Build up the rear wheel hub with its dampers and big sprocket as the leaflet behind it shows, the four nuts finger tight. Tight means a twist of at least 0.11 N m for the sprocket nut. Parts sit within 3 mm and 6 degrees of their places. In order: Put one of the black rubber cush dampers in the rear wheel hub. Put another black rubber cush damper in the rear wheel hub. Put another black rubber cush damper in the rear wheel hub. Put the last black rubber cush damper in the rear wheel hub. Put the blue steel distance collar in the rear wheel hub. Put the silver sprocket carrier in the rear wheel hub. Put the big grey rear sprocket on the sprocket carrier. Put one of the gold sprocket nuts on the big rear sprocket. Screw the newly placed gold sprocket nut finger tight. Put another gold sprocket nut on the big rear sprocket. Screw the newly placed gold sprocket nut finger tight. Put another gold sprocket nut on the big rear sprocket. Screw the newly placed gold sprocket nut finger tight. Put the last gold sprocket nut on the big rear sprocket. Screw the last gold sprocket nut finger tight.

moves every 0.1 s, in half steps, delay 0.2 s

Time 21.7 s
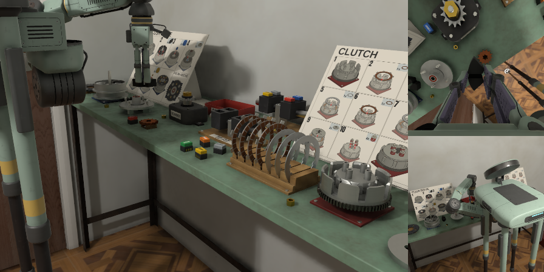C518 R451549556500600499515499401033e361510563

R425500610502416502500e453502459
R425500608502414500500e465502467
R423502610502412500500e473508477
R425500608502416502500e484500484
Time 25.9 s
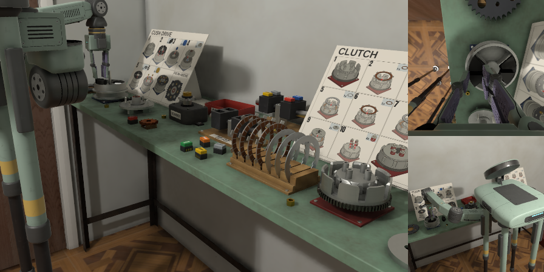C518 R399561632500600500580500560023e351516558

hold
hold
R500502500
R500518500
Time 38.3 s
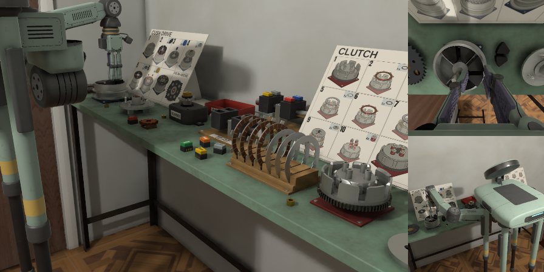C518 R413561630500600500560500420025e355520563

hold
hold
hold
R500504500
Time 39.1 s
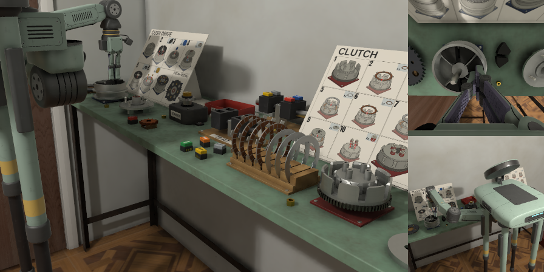C518 R413564631500600500560500420000e355520563

R500536500
hold
hold
hold
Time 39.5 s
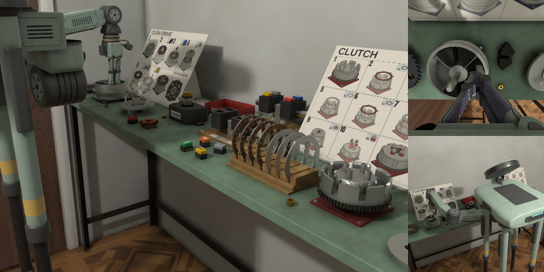C518 R413568631500600500560500420000e354523564

R500500500
R502476500
R504438496
R514410490500502500540
R541420475500506500540
R567448460500510500540
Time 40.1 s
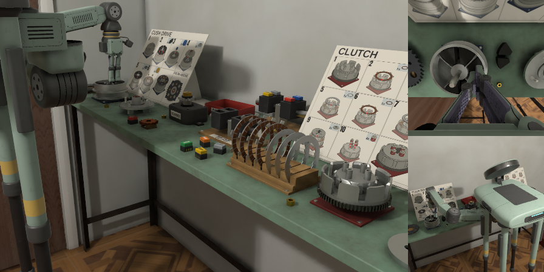C518 R413562631500600500560500420000e355520563

R575498454500510500538
R565544460500510500500
R543576473
R520580487
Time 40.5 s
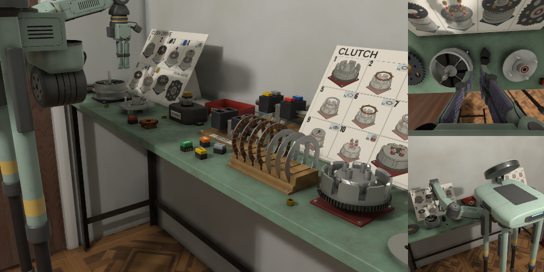C518 R426553622500600500554500416025e360515565

R508564494498502500500
R502544498
R500522500
R500508500
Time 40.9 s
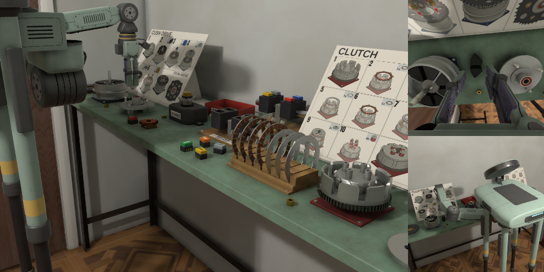C518 R431566619500600500553500415042e359520566

hold
R500500500
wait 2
R500524500502498500500
R498544500502496500500
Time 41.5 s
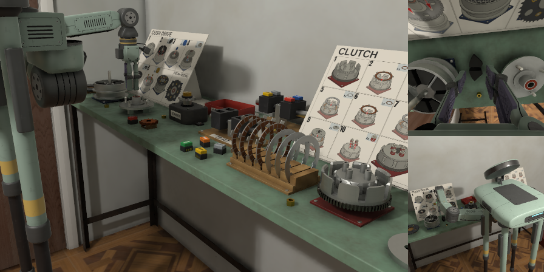C518 R431569619500600500552500415042e359522567

R498548500
R500538500
R500526500
R500512500
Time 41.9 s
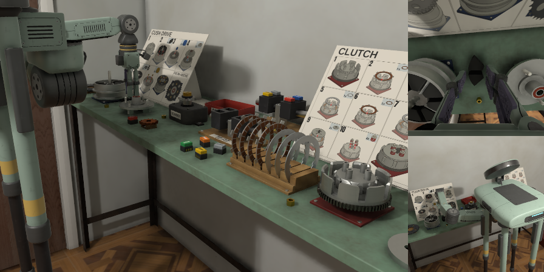C518 R430576619500600500554500416042e358525567

R498504500
hold
R500500500500500500460
R502500500500500500460
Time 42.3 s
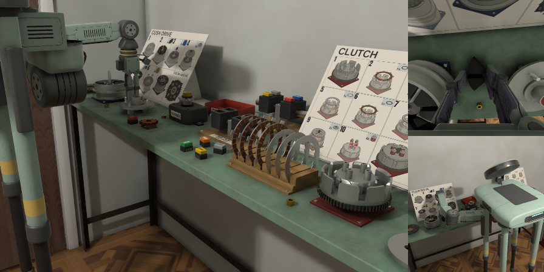C518 R430580619500600500554500416042e357526567

R500500500500500500460
R500500500500500500462
hold
hold
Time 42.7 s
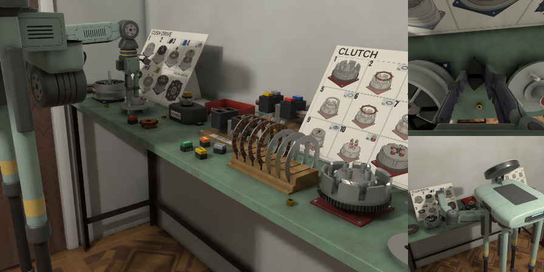C518 R431580619500600500554500416037e357526567

hold
hold
hold
hold
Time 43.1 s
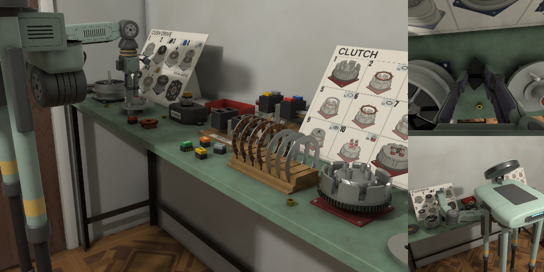C518 R430580619500600500554500416034e357526567

R500480500
R500454500
R500422500
R496402504
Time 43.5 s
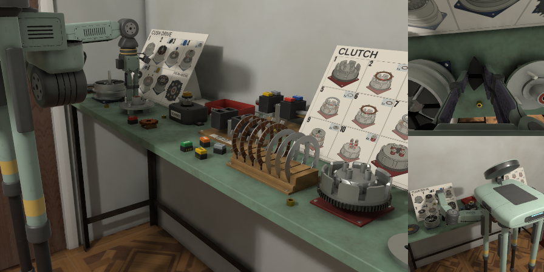C518 R430577619500600501554501416033e357526567

R486398514500498500500
R469404529500496500500
R443430552500496500500
R420458572500494500500
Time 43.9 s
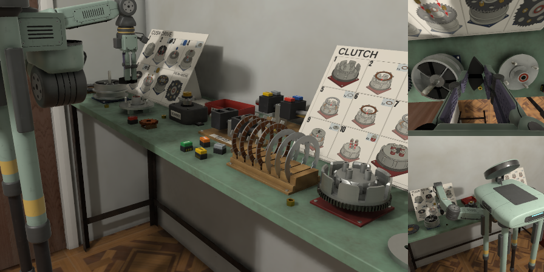C518 R428557621500600501554501416033e360517565

R408484581500494500500
R412498578500494502500
R422510568502494502500
R441518552502496502500
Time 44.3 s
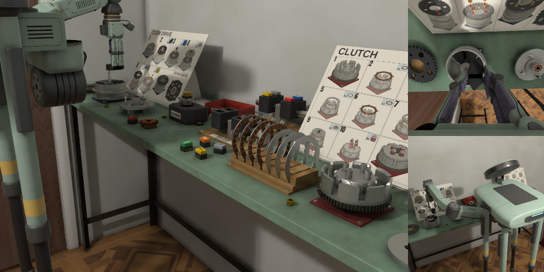C518 R412549636501600500558499418033e361514565

R465526533
R484528516
R496522504
R498510500500498500500
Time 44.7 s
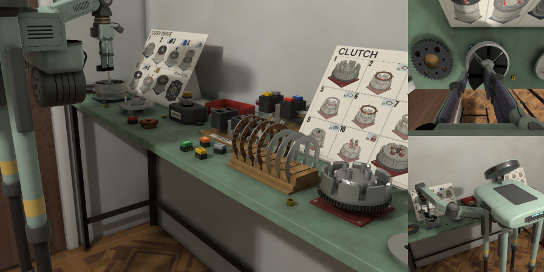C518 R401553646500600500560500420033e364516568

hold
hold
hold
R502518500500502500500
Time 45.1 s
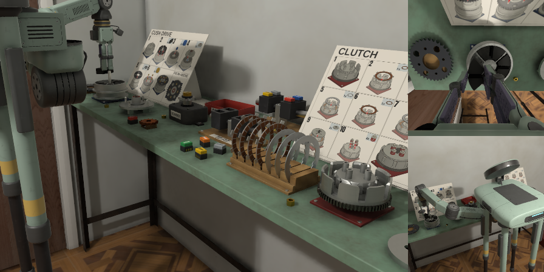C518 R401555646500600500560500420033e363518568

R502536500500504500500
R500542502
R500536502
R500530500
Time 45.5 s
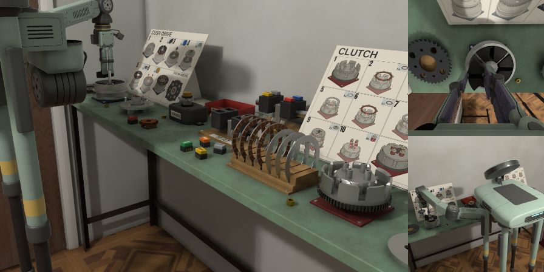C518 R401560646500600500559500419033e362520568

R500524498
R500514500
hold
hold
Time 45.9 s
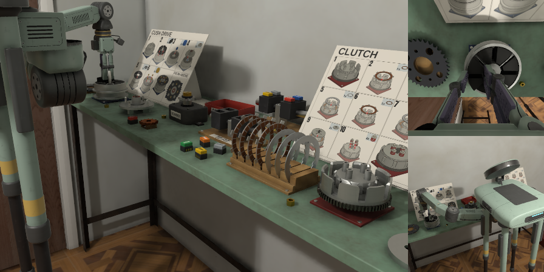C518 R401564646500600501559501419033e360522568

R498506502500500500510
R498498504500500500508
R498490502
R500480500
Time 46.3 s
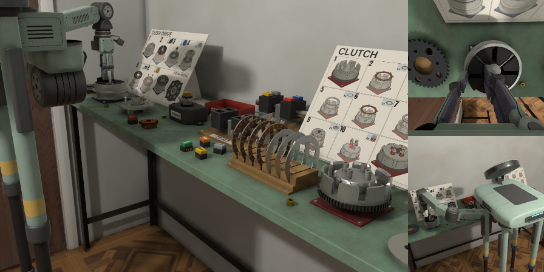C518 R401565646500600500559500419039e360522568

R500482500
R500490500
R500496500
hold
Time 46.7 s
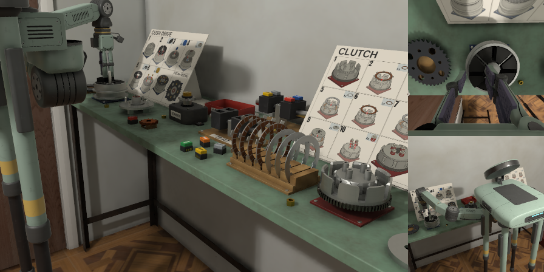C518 R401561647500600500559500419041e361521568

R500498500500500500460
R500500500
hold
hold
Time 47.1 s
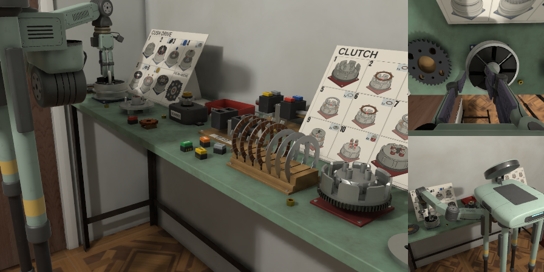C518 R401561646500600500559500419040e361521568

hold
hold
hold
hold
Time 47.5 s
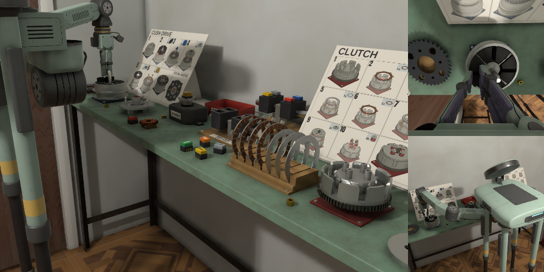C518 R401561646500600500559500419010e361521568

R500502500
R500518500
R500534500
R502542500
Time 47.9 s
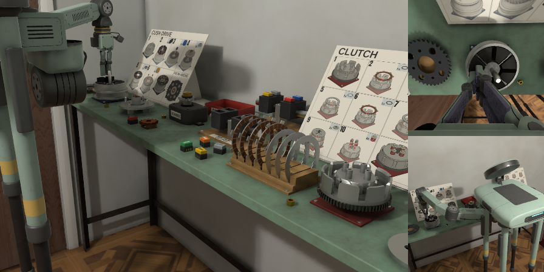C518 R401562646500600500559500419000e361521568

R502546500
R500542500
hold
hold
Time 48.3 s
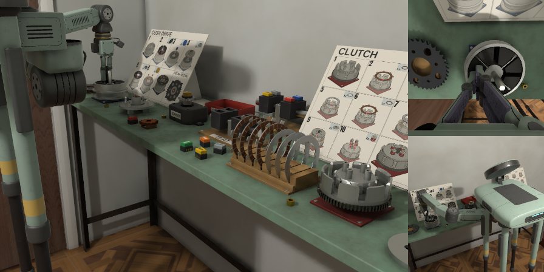C518 R401567646500600501559501419000e359524568

R500496500
R500470500
R502428500
R500402498
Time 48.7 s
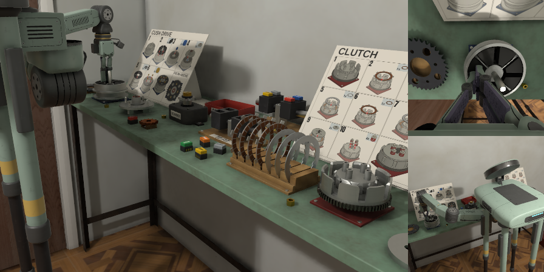C518 R401567646500600500559500419000e359524568

R500414500
R500444500
R500474500
hold
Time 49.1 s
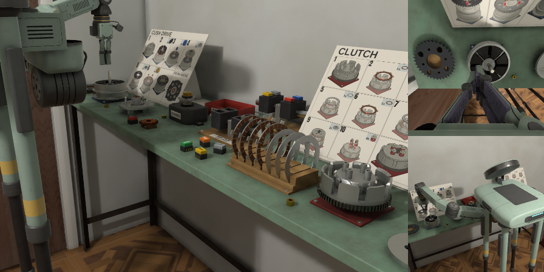C518 R401548646500600500559500419000e365515568

hold
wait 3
B501495500
B504487500
B507477500
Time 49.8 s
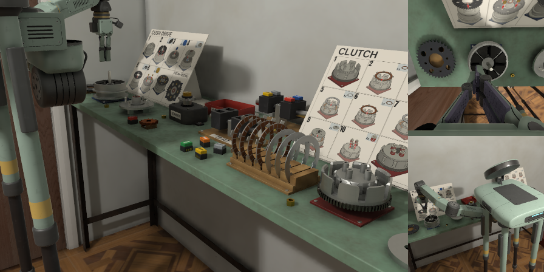C518 R401547646500600500559500419000e365514568

R504498498 B509470500
B509465499
B510464499
B509466500
